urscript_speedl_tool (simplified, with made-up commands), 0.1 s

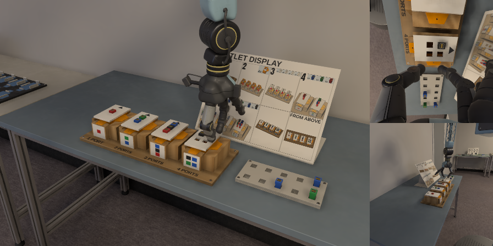R 94 456 845, 3 100 4, 49 -5 87, 30, tips 0 -27 176, 30 124 157, 0 26 179, -30 124 157. Camera 577, 1 46 89, 100 -1 0

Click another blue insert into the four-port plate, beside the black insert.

speedl(in_tool([-0.250, -0.016, 0.052, 0.00, 0.00, 0.00]), a=5)
rq_move(207)
set_thumb([0.000, 0.000, 0.000])
set_index([0.000, 0.000, 0.000])
set_middle([0.000, 0.000, 0.000])
set_ring([0.000, 0.000, 0.000])
